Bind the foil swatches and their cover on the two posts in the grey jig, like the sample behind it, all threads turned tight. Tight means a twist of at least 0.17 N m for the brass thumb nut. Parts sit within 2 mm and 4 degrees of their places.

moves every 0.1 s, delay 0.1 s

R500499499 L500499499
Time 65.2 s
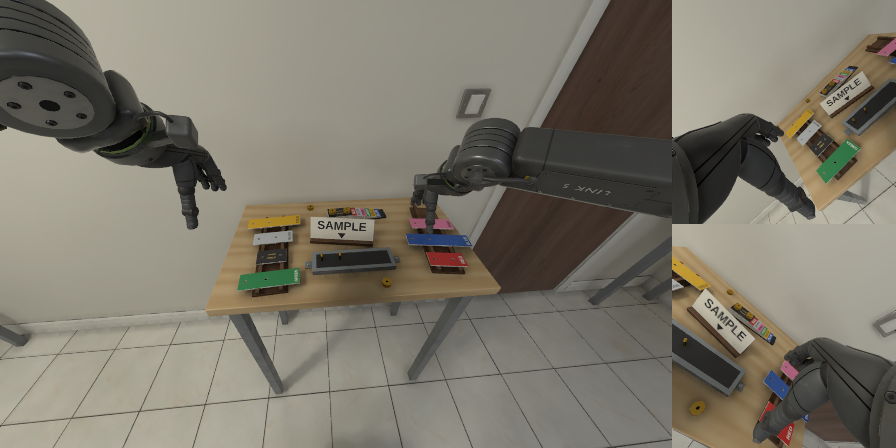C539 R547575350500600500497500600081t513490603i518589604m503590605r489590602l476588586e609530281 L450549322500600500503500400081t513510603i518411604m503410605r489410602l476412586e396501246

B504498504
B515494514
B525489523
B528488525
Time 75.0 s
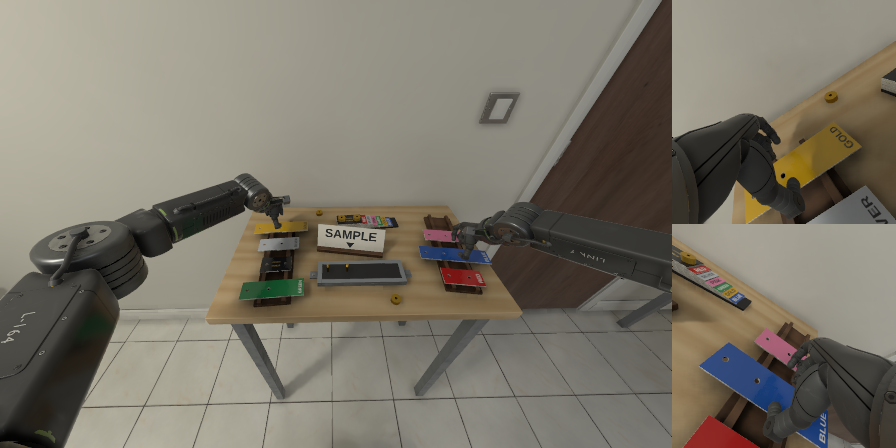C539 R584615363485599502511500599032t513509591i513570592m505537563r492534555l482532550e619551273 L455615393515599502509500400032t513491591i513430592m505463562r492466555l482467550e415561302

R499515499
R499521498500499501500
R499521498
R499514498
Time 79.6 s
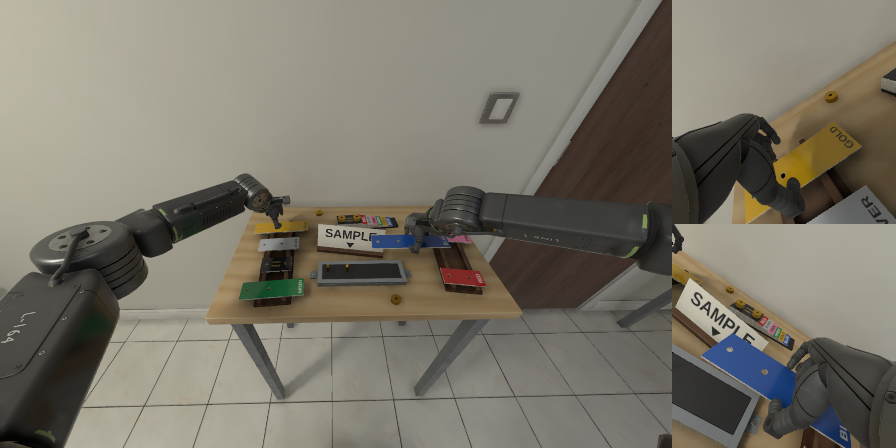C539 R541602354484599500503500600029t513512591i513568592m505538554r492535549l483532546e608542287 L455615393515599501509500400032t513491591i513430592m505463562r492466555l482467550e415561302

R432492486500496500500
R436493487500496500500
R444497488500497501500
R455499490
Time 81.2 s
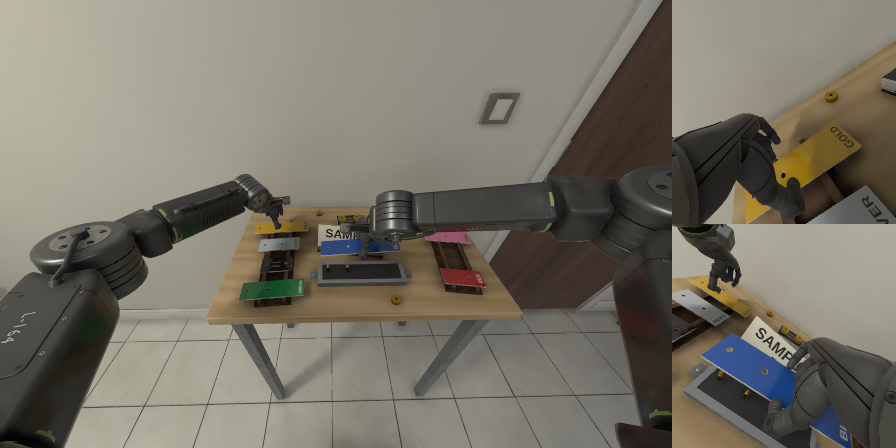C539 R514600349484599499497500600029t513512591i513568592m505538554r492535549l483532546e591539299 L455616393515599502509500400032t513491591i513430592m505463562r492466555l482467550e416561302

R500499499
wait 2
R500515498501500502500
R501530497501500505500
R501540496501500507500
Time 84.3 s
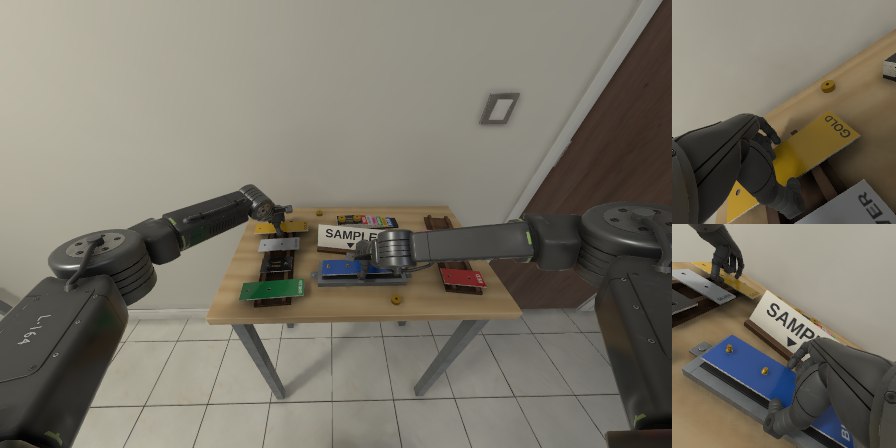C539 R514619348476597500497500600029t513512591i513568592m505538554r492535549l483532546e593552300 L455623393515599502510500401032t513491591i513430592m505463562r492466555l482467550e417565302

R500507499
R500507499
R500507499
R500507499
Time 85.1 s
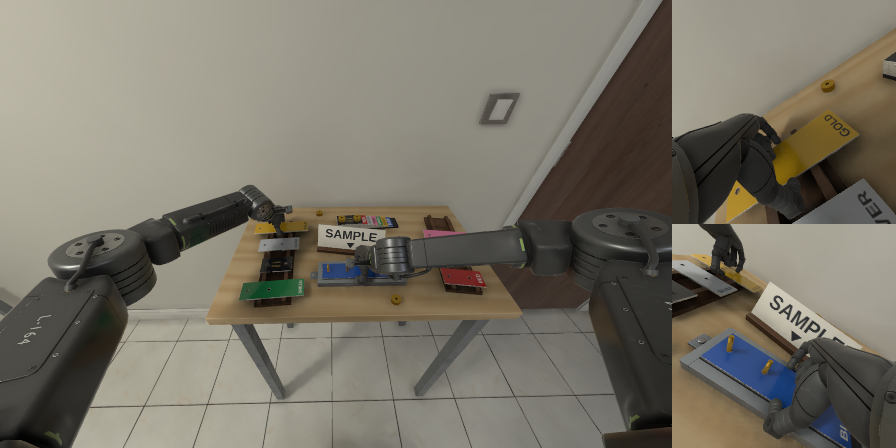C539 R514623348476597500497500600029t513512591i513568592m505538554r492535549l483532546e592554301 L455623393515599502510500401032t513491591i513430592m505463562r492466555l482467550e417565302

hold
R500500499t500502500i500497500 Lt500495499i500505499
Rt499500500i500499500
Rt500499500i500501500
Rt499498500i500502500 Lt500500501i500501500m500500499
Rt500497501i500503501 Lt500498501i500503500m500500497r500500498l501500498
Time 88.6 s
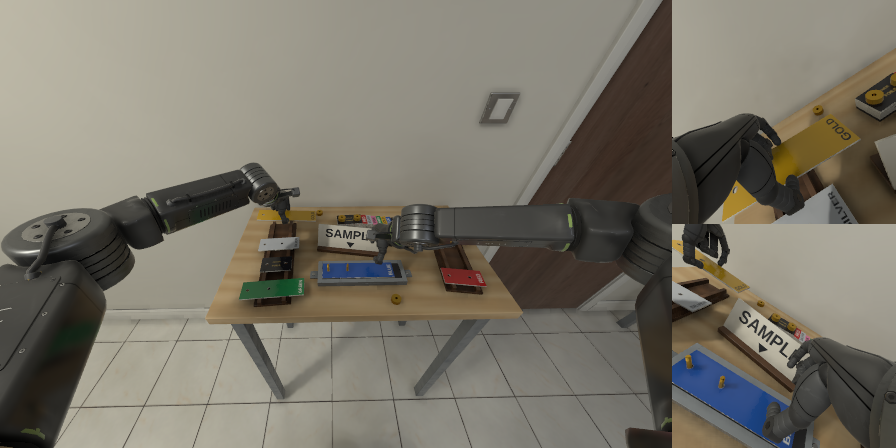C539 R528607355477597500499500600033t513508592i513570592m505537561r491534553l483532548e601544293 L466604384516599502509500400029t513489591i513432592m505462554r492466549l483467545e414554301

R563495529500503498500r500500502 L557487454500502500500e511487505
R564497529500503498500l500501501 L559492452500503500500e514491506
R564499529500504498500 L560494451e519494508
R564500529500504497500r500499501 L560495452499503500500e524493509
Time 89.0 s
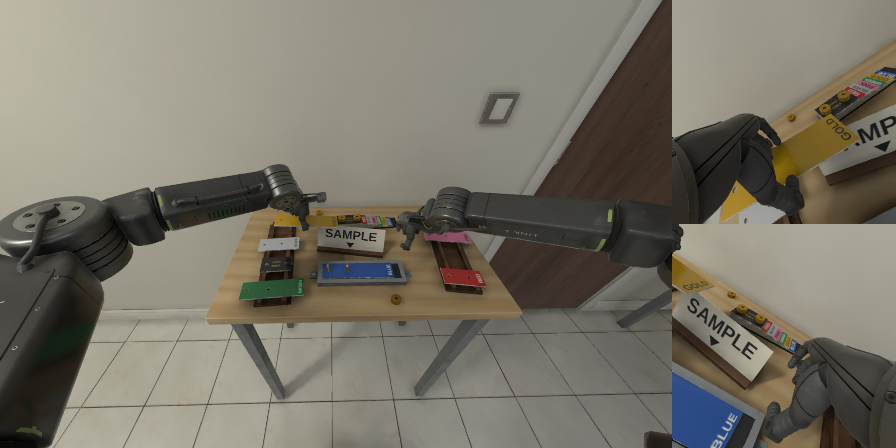C539 R548606365479598500502500600033t513508592i513571592m505536562r492534555l482532549e607545287 L484601371516599502507501400029t513489591i513432592m505462554r492466549l483467545e416551302

R564502529500504497500l500500501 L560495452
R564506529500504497500l500500501 L558496453499502500500
R562510528 L555496455500502500500e536484509
R560513527501503498500 L547499461500502499500e533477506
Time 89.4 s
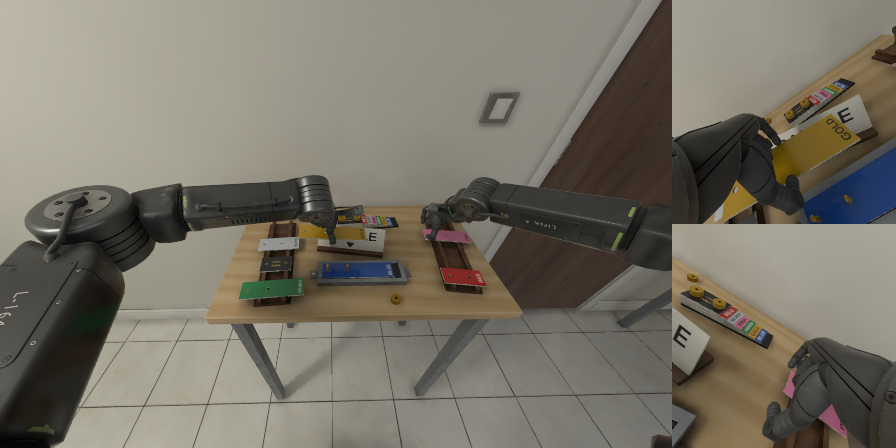C539 R567607374481598500506501600033t513508592i513571592m505536562r492533556l482532550e609547286 L502599356515599501505500400029t513489591i513432592m505462554r492466549l483467545e425548305

R557516525501504498500 L538501468e531476504
R548519522 L524503479e521484502
R537520517501503498500 L512502488
R523515511
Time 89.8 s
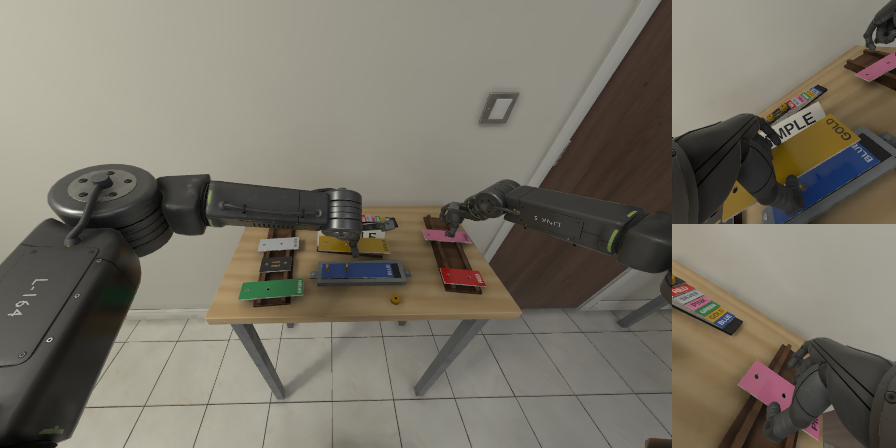C539 R582613381482598501509501600033t513508592i513571592m505536562r492533556l482532550e609550287 L512600349516599501504500400029t513489591i513432592m505462554r492466549l483467545e432542306

R511509505
hold
hold
hold
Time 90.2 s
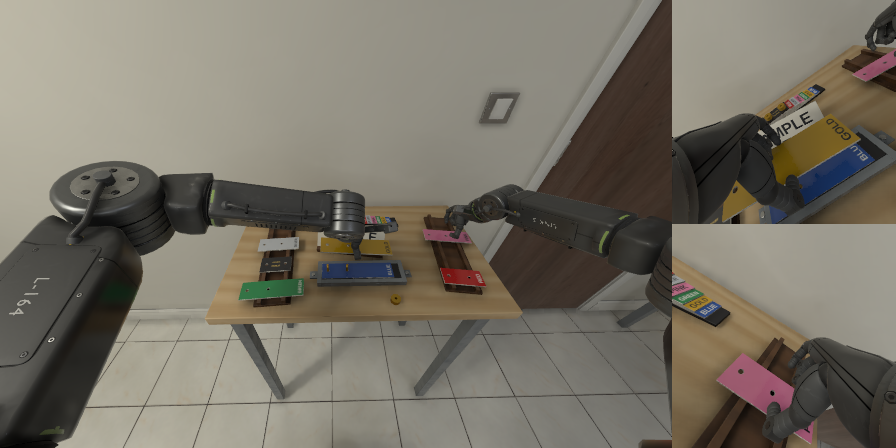C539 R587616383484599502510500599033t513508592i512571592m505536562r492533556l482532550e608553288 L512600348516599501503500400029t513489591i513432592m505462554r492466549l483467545e433542306

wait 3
R498498498
R497498498
hold
hold
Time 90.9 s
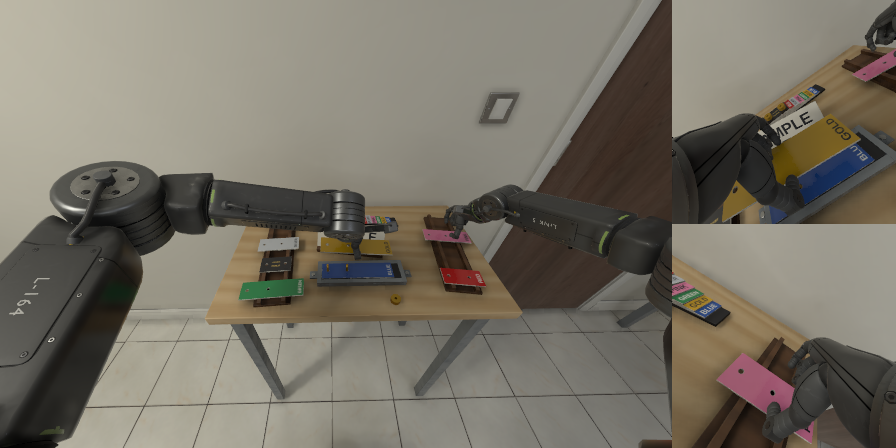C539 R586616383484599502510500599033t513508592i513571592m505536562r492533556l482532550e608553288 L512600348516599501503500400029t513489591i513432592m505462554r492466549l483467545e433542306

hold
hold
L499515499500500498500
L498531498500500495500
L498540498500500493500
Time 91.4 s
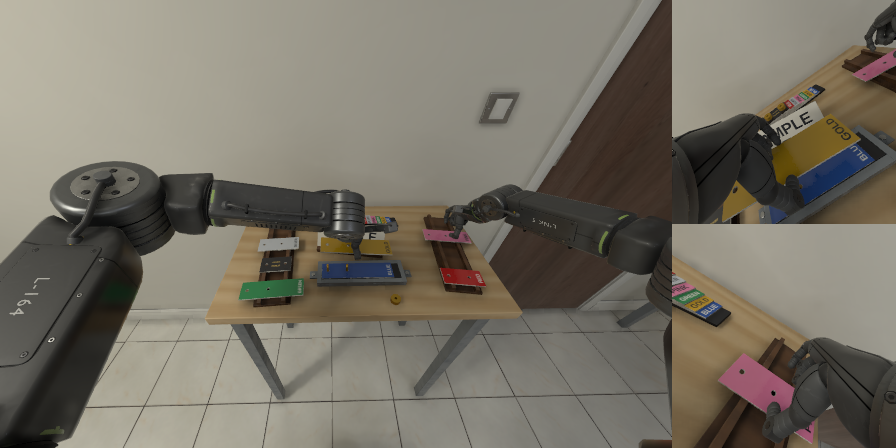C539 R586616383484599502510500599033t513508592i512571592m505536562r492533556l482532550e608553288 L512602349517599501503500400029t513489591i513432592m505462554r492466549l483467545e433544307

L497539498500500493500e494527502
L498527498
hold
L499506498
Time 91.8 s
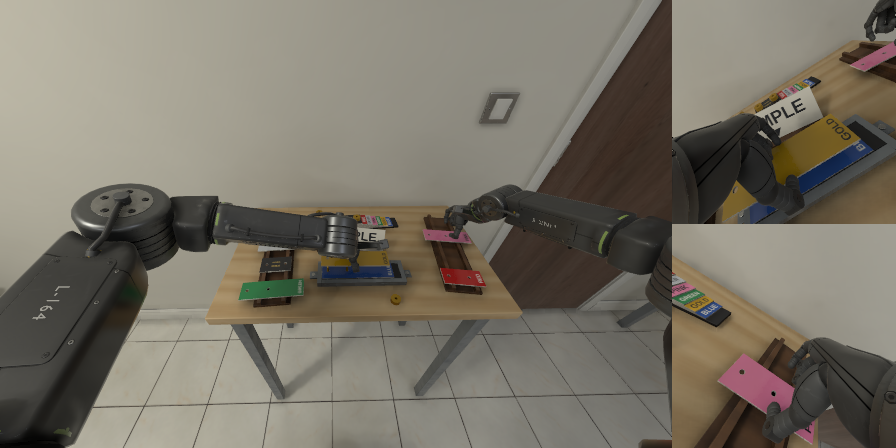C539 R586616383484599502510500599033t513508592i513571592m505536562r492533556l482532550e608553288 L512613348523597501503500400029t513489591i513432592m505462554r492466549l483467545e431551307

hold
hold
hold
hold
L499500499
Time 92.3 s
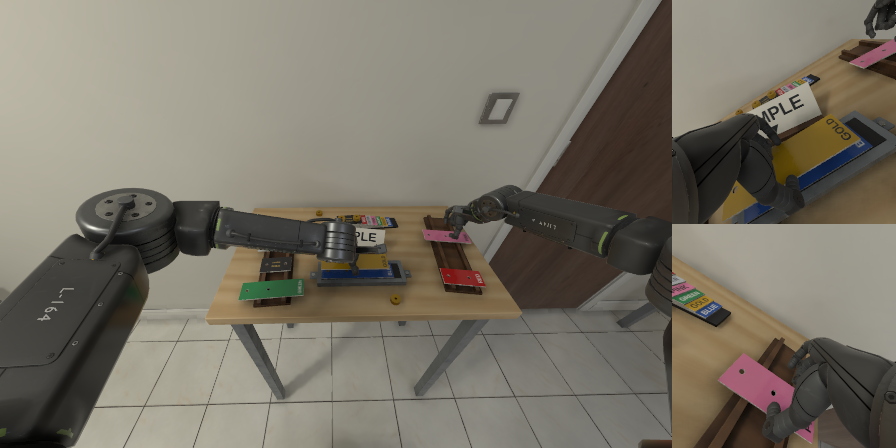C539 R586616383484599502510500599033t513508592i513571592m505536562r492533556l482532550e608553288 L512614348524597501503500400029t513489591i513432592m505462554r492466549l483467545e431551307

L499502499500500499500
L499504499
L499505499
L499505500
hold
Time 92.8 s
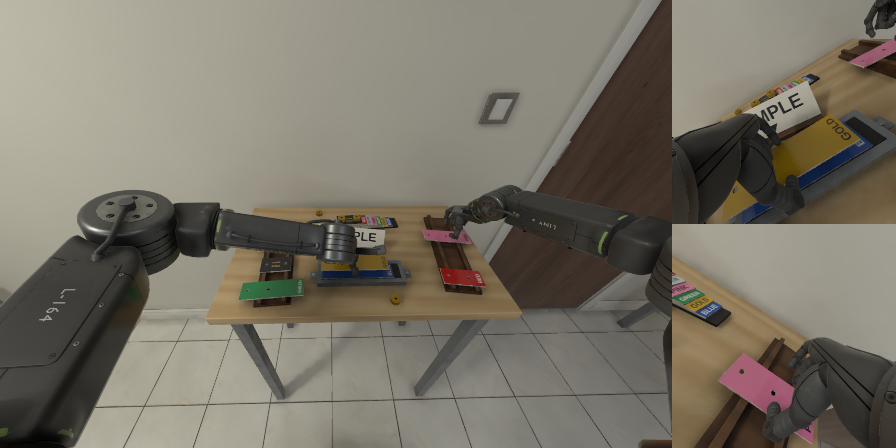C539 R586616383484599502510500599033t513508592i512571592m505536562r492533556l482532550e608553288 L512615348524597500503500400029t513489591i513432592m505462554r492466549l483467545e431552307

L498503499
hold
L498502498
L499501498
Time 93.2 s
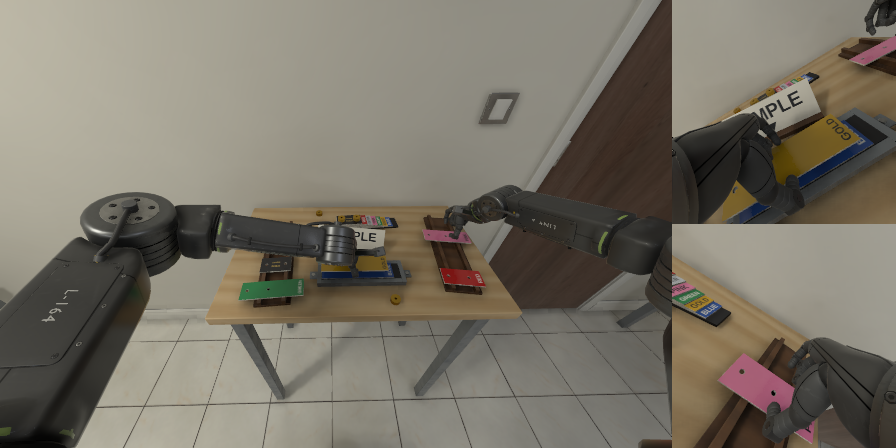C539 R586616383484599502510500599033t513508592i512571592m505536562r492533556l482532550e608553288 L512617348524597500503500400029t513489591i513432592m505462554r492466549l483467545e431553307

L500501499
L500502499
L500503499
L499504499
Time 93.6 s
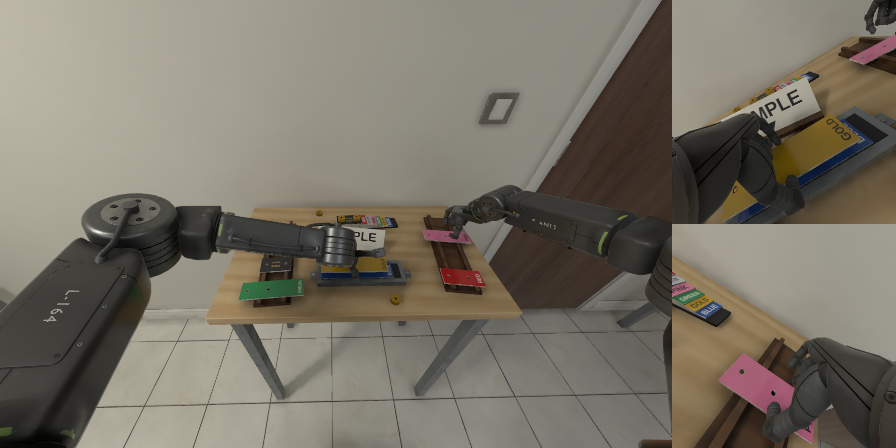C539 R586616383484599502510500599033t513508592i513571592m505536562r492533556l482532550e608553288 L512617348524597500503500400029t513489591i513432592m505462554r492466549l483467545e431554307

L499505499
L499506499
L499506499
L499506499
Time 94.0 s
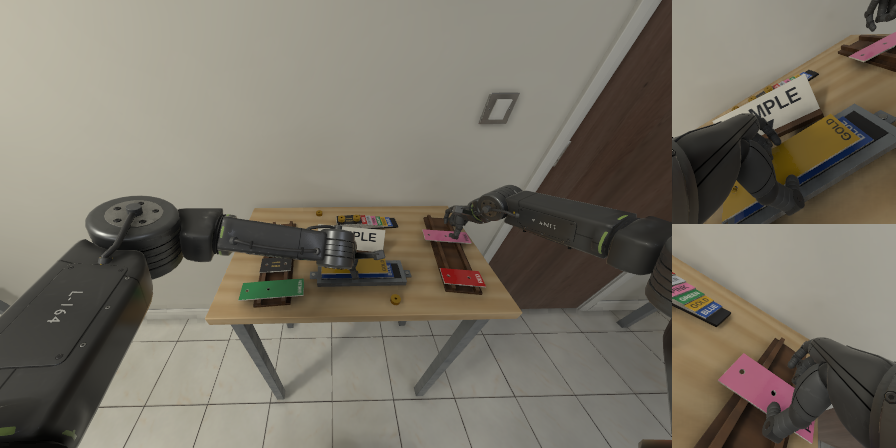C539 R586616383484599502510500599033t513508592i513571592m505536562r492533556l482532550e608553288 L512619348524597500503500400029t513489591i513432592m505462554r492466549l483467545e431555307

hold
hold
hold
hold
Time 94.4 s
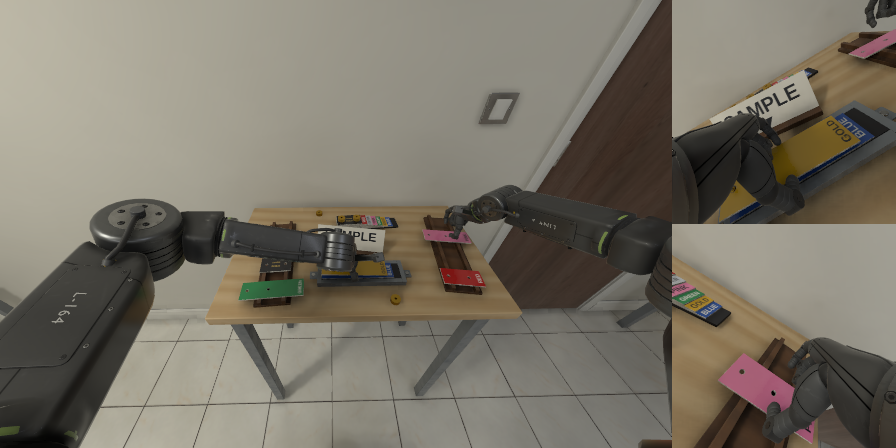C539 R586616383484599502510500599033t513508592i513571592m505536562r492533556l482532550e608553288 L512620348524597500503500400029t513489591i513432592m505462554r492466549l483467545e431556307

Lt500496499i500504499
Lt500499500i500501500
Lt500501500i500499500
Lt499502500
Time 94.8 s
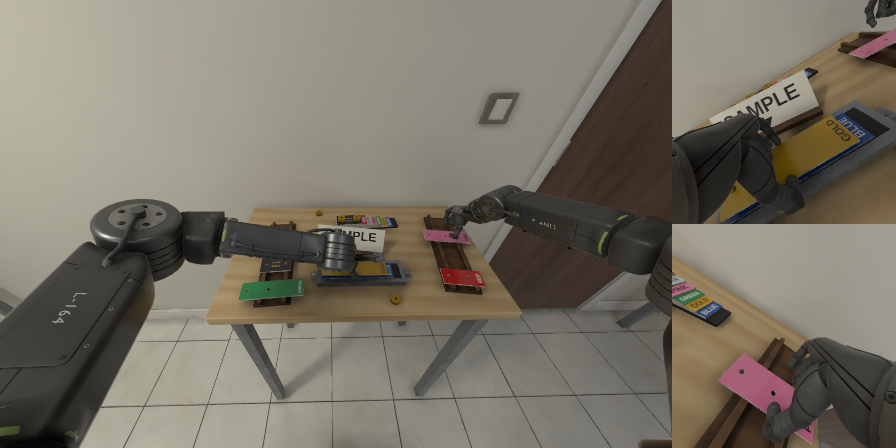C539 R586616383484599502510500599033t513508592i512571592m505536562r492533556l482532550e608553288 L512620348524597500503500400029t513489591i513432592m505462554r492466549l483467545e431556307

Lt500503500i500497500
Lt500503501i500498501m500501503r500500502l500500501
Lm500501506r500500503
Lm500501506r500500503l500500503
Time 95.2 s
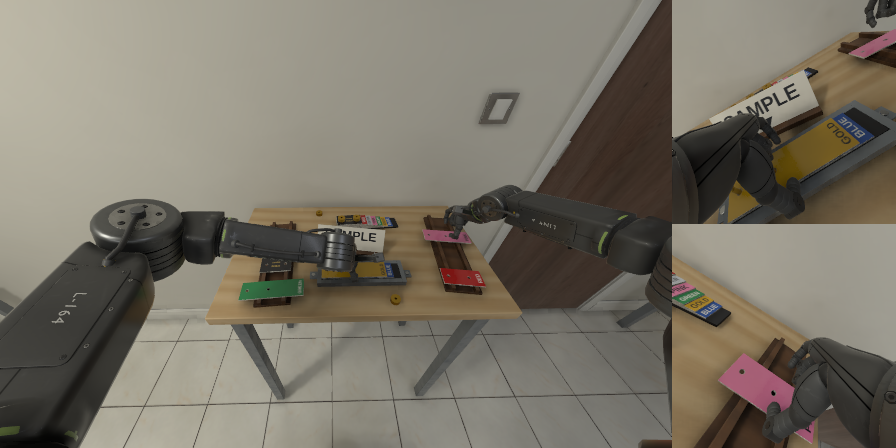C539 R586616383484599502510500599033t513508592i512571592m505536562r492533556l482532550e608553288 L512620348524597500503500400033t513492592i513430592m505463557r492466551l483467546e431556307

Lm500500505r500500503l500500503
hold
Lr500500502
Lm500500501l500500501
Lr500500501l500500501
L499499499r500500501l500500501
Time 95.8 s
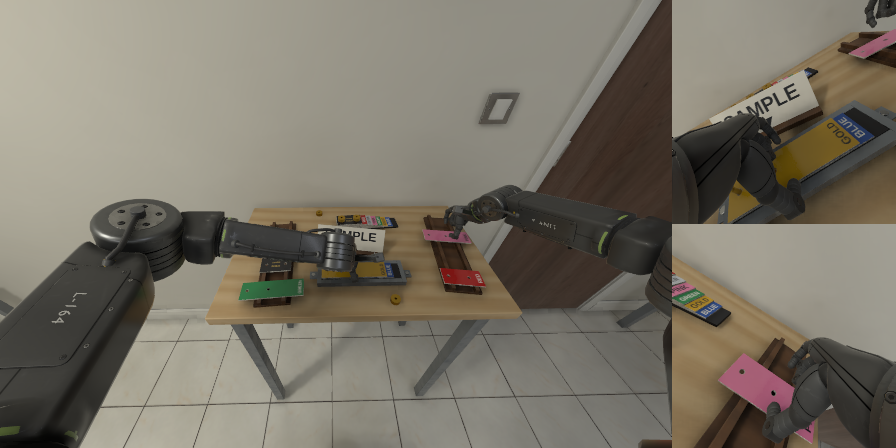C539 R586616383484599502510500599033t513508592i512571592m505536562r492533556l482532550e608553288 L512620348524597500503500400033t513492592i513430593m505463562r492466555l482468549e431556307

L499495499
L497491498
L486486495500499500500e488490497
L472485491500499501500e474485493
L456485487500498502500t500499500e461484488
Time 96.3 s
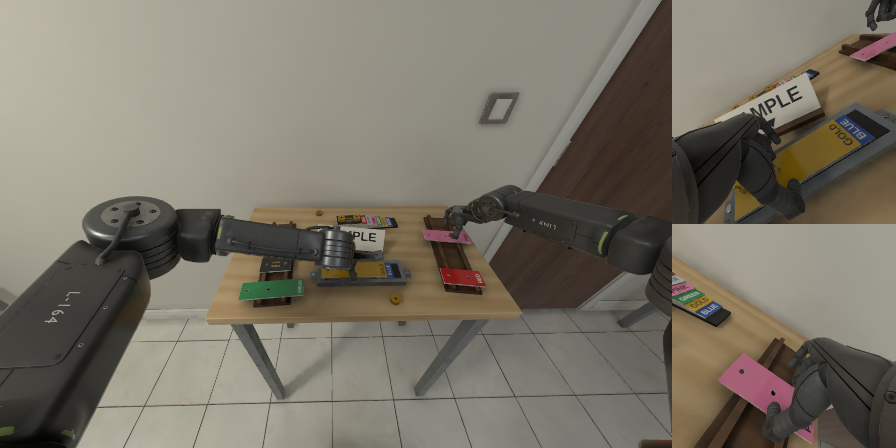C539 R586616383484599502510500599033t513508592i513571592m505536562r492533556l482532550e608553288 L509617347524597501504500400033t513492592i513430593m505463562r492466555l482468550e428553306

L444488483e453485483
L437491481500498503500e447488478
L434493480499498503500
L433496479499498504500
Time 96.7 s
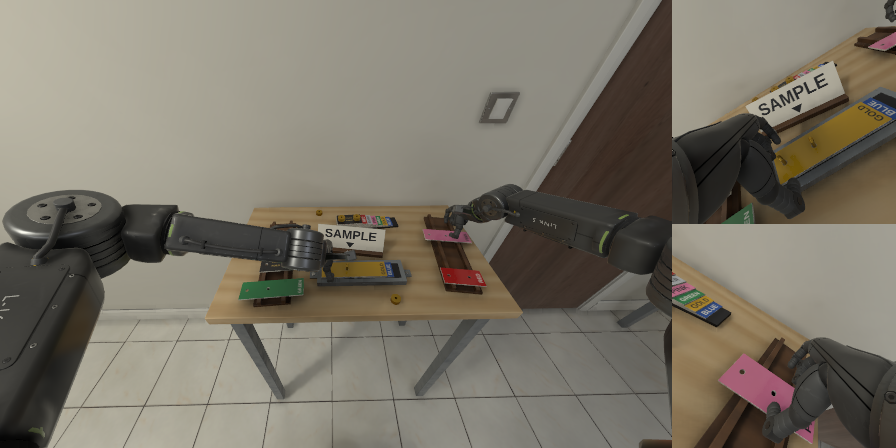C539 R586615383484599502510500599033t513508592i513571592m505536562r492533556l482532550e608552288 L492614343522598501506500400032t513491592i513430593m505463562r492466555l482468550e413549300

L433497479499498504500
L435498480500498504500e449497463
L437499481500498503500e452497460
L446503483500498503500
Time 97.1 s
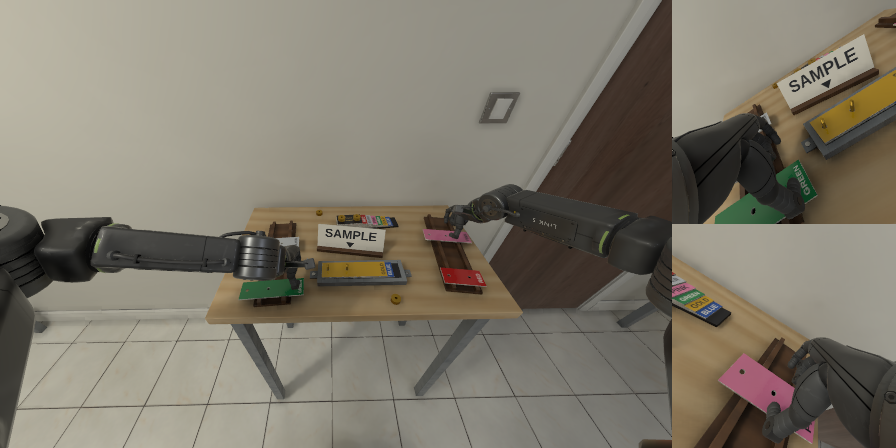C539 R586616383484599502510500599033t513508592i513571592m505536562r492533556l482532550e608553288 L472613337518598502508500400032t513491592i513430593m505463562r492466555l482468550e396548289

L457507486499498503500
L473508490
L485505494
hold
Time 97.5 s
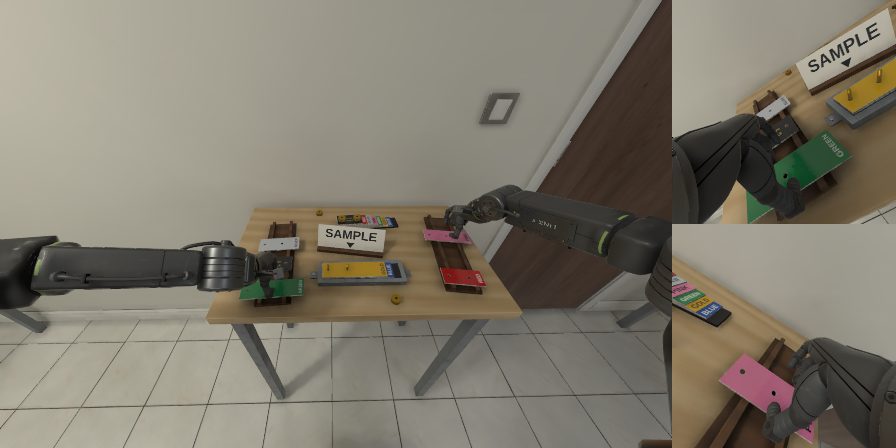C539 R586616383484599502510500599033t513508592i512571592m505536562r492533556l482532550e608553288 L462615334516599501510500400032t513491592i513430593m505463562r492466555l482468550e390549283

hold
hold
hold
L500508500
L500516500
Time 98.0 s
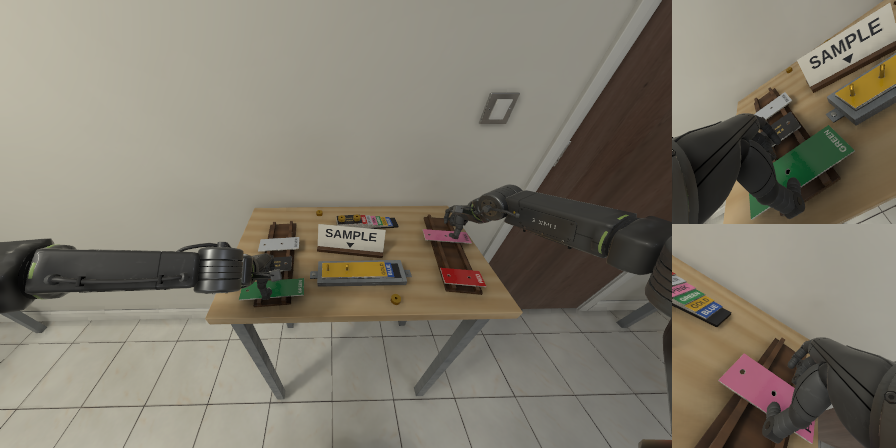C539 R586616383484599502510500599033t513508592i513571592m505536562r492533556l482532550e608553288 L461615333516599501510500400032t513491592i513430593m505463562r492466555l482468550e389549281

L500522499501500500500
L499521499
L499515498
hold
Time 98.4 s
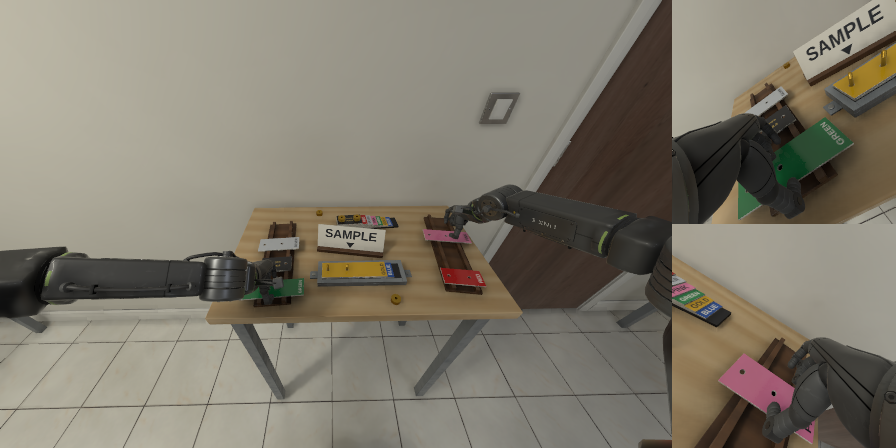C539 R586616383484599502510500599033t513508592i513571592m505536562r492533556l482532550e608553288 L460622333515599502510500400032t513491592i513430593m505463562r492466555l482468550e389553282

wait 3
Lt500498499i500502499
Lt500496499i500505499
hold
Lt500500501i499500500
Lt500497500i500502499m500500498r500500499l500499499
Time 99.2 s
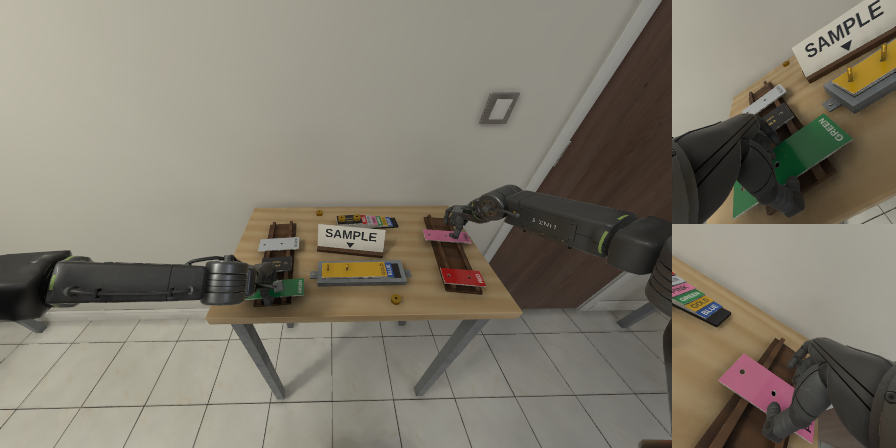C539 R586616383484599502510500599033t513508592i513571592m505536562r492533556l482532550e608553288 L460623333516599502510500400030t513490592i513432592m505463562r492466555l482468550e389553282

Li500503499m500500497r500500497l501500498
Lt500495499
Lt500496499i500504500m500500497l501500498
Lt501494498i501505499m500500497r500500498l500500498
Lr500500498l500500498
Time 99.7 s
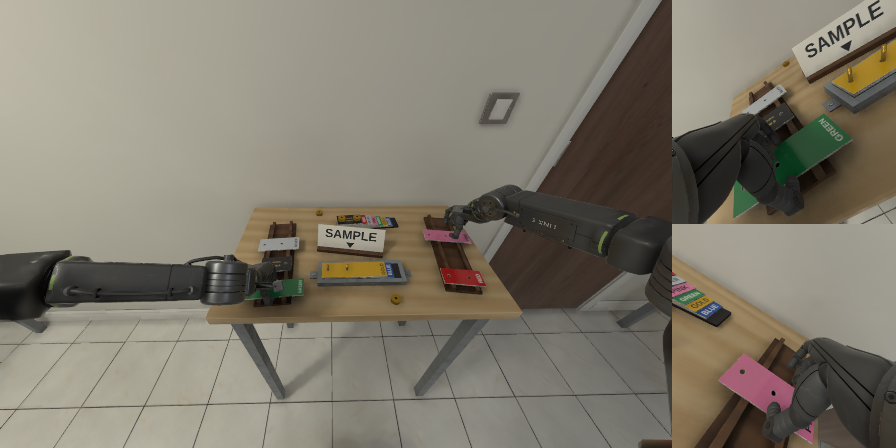C539 R586616383484599502510500599033t513508592i513571592m505536562r492533556l482532550e608553288 L460623333516599502510500400029t513489591i513432591m505463559r492466552l483467547e389553283

Lt500495499m500500497r500500498l500500498
Lr499500498
hold
Lm500499499l501501500
Lr500499499
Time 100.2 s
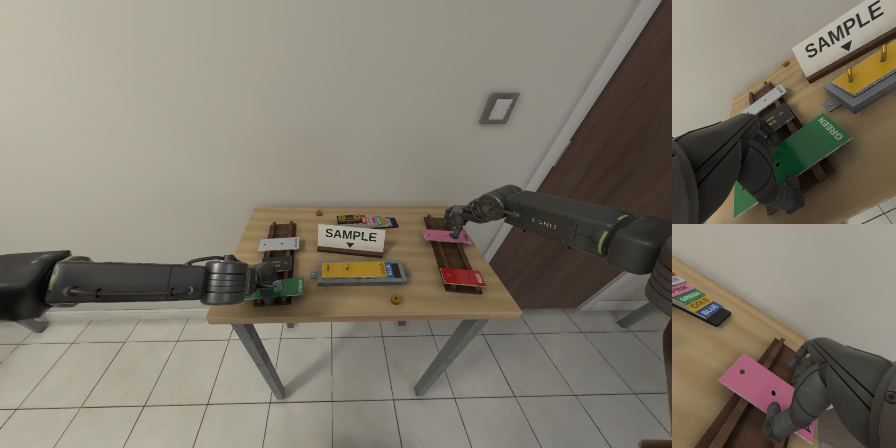C539 R586616383484599502510500599033t513508592i513571592m505536562r492533556l482532550e608553288 L460623333515599502510500400029t513488591i513432591m505462554r492465549l483468545e389553283

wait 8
L500496499
L502491500
L510484503e508488508
L522478506500501500500
L537476510
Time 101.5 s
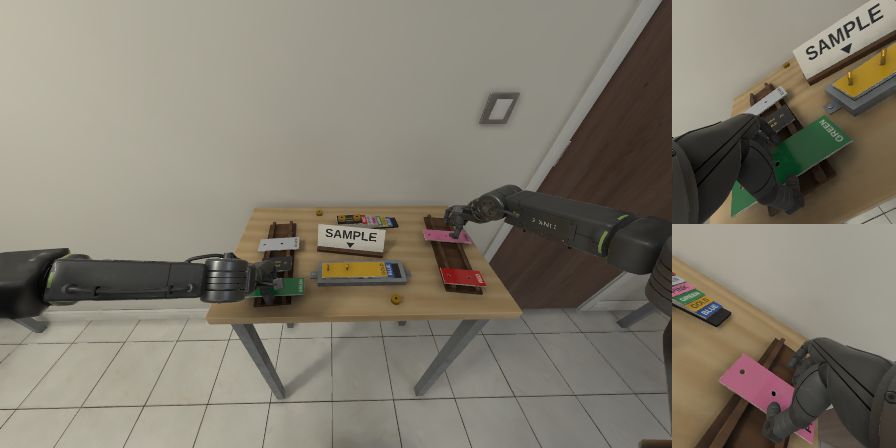C539 R586616383484599502510500599033t513508592i512571592m505536562r492533556l482532550e608553288 L461621333516599502510500400029t513488591i513432591m505462554r492465549l483468545e390552283

L549476514500502500500
L559480517500503500500e549489538
L563485518500503500500e553491537
L566490518500503500500e560495536
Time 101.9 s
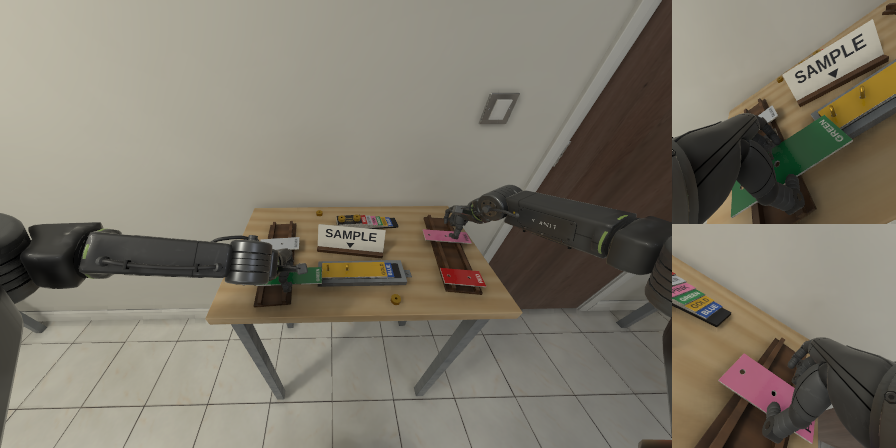C539 R586616383484599502510500599033t513508592i513571592m505536562r492533556l482532550e608553288 L476614338515599501508500400029t513488591i513432591m505462554r492465549l483468545e404547295

L566493518e561500532
L564496517501503499500e560502527
L561497517501503499500e557505522
L552501514e548505516
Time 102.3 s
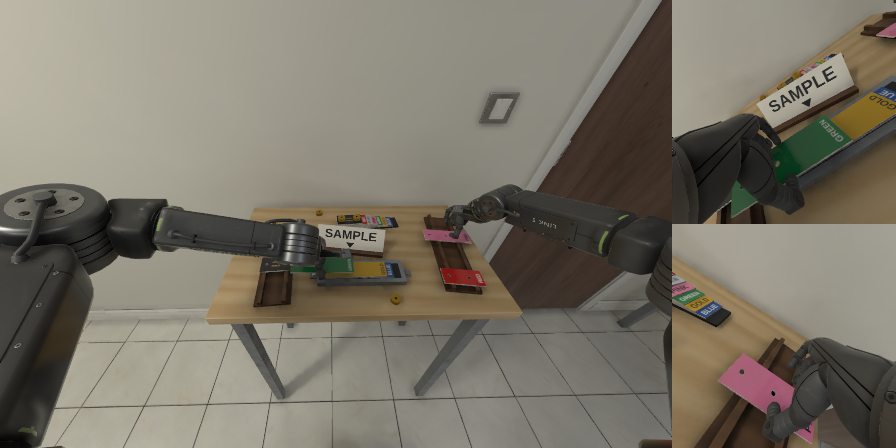C539 R586616383484599502510500599033t513508592i513571592m505536562r492533556l482532550e608553288 L496611344515599500505500400029t513488591i513432591m505462554r492465549l483468545e422547304

L542503511
L527504507
hold
hold
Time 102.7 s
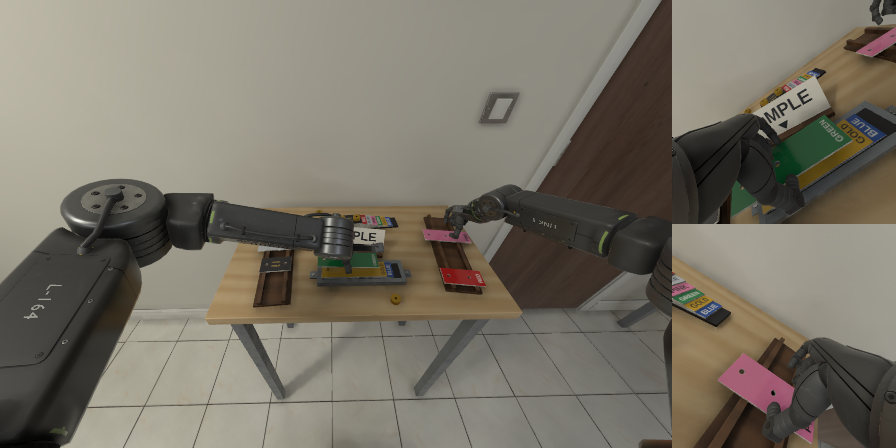C539 R586616383484599502510500599033t513508592i513571592m505536562r492533556l482532550e608552288 L509612348515599500503500400029t513488591i513432591m505462554r492465549l483468545e432548307

hold
hold
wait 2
R499501498500500499500 L499501498500501498500
R499503498 L498503498500501497500
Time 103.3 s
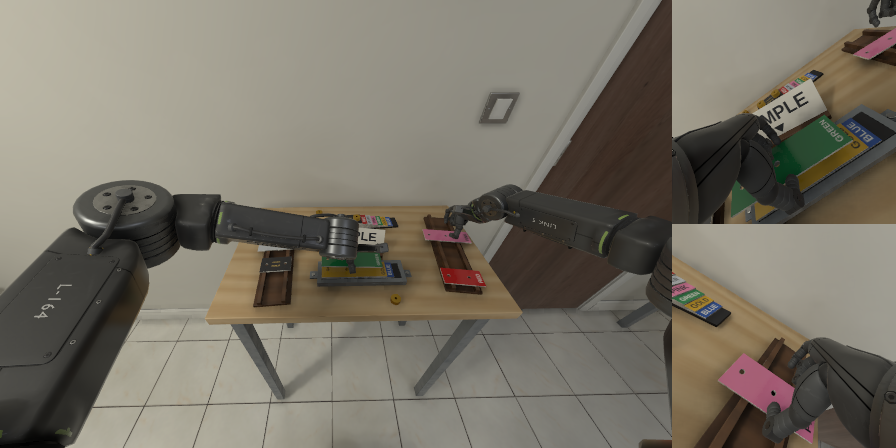C539 R586616383484599502510500599033t513508592i512571592m505536562r492533556l482532550e608553288 L510613348516599501503500400029t513488591i513432591m505462554r492465549l483468545e432549307

R499505498 L498505498501501496500
R499506498 L498506498501501495500
R499507498 L498507498
R499507498500501499500 L499507499
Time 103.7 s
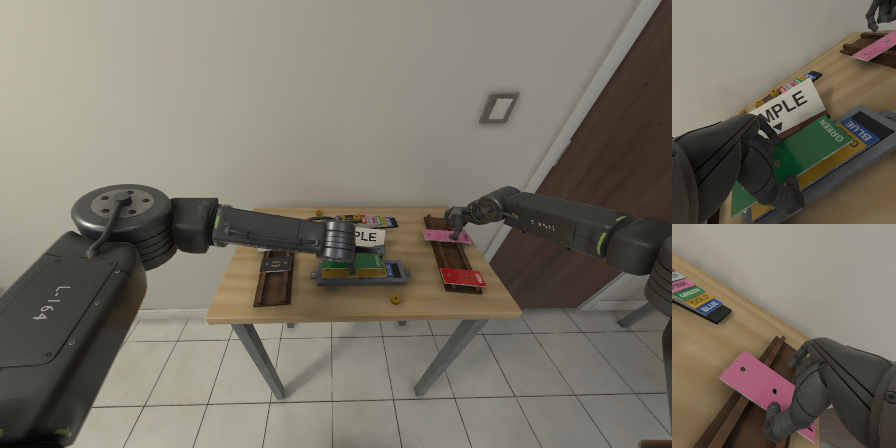C539 R586617383484599502510500599033t513508592i513571592m505536562r492533556l482532550e608553288 L510614348519598501502501400029t513488591i513432591m505462554r492465549l483468545e431550307

R499507498 L499505499
R499506498 L499503500
R499506498500500500500 L499502499
R499506498
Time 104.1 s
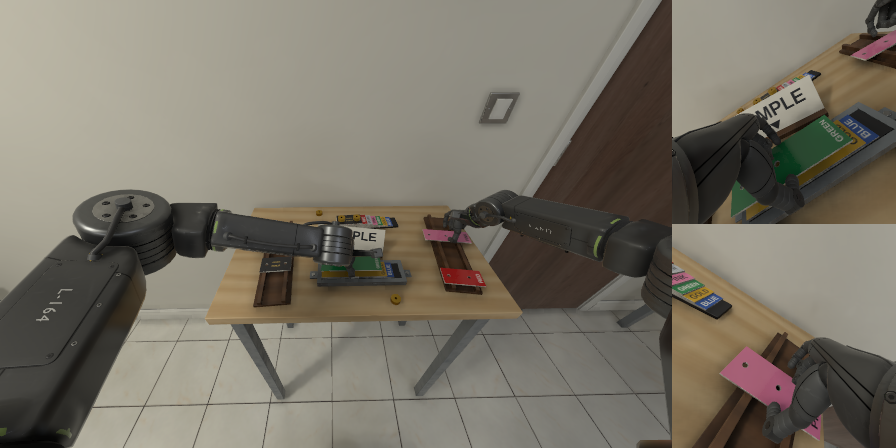C539 R586620383485599502511500599033t513508592i512571592m505536562r492533556l482532550e607554288 L510616348521598501502501400029t513488591i513432591m505462554r492465549l483468545e430552307

R499507498 L499501498
R499506498 L499501498
R499504498 L500502498
L500502499
